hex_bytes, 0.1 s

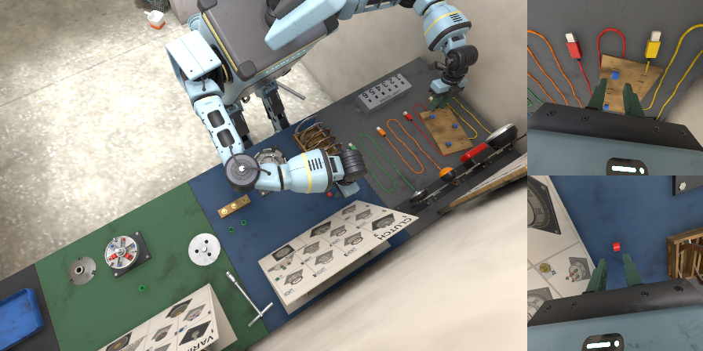R 240 982 341, -1 100 0, -45 0 90, 29. L 666 982 681, 8 96 -25, 96 0 28, 30. Base. Camera 1053, -1 93 37, 100 1 0

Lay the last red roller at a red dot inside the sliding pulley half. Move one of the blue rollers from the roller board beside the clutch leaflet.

810817873800800800BD980080486A800800800BB1800800800
